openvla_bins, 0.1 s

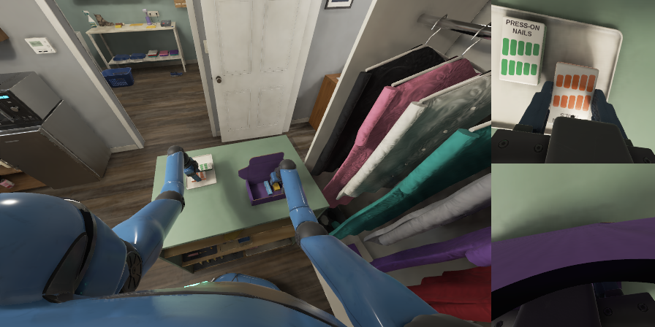R 177 108 955, -7 41 91, 97 -18 15, 41. L -285 72 983, 27 55 79, 26 75 -61, 54. Base. Camera 1738, 0 -64 -77

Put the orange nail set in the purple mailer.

130 124 114 128 128 128 112 132 124 118 128 126 125 121 128 128 128
